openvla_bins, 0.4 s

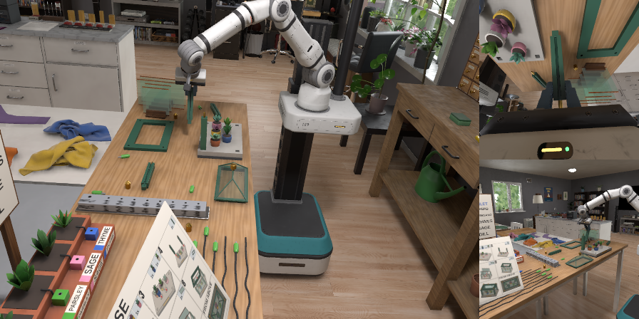R -193 -266 1511, -11 44 89, -99 -5 -10, 21. Base. Camera 733, 8 -86 -50

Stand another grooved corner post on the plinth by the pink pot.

170 118 167 181 138 136 24 128 128 128
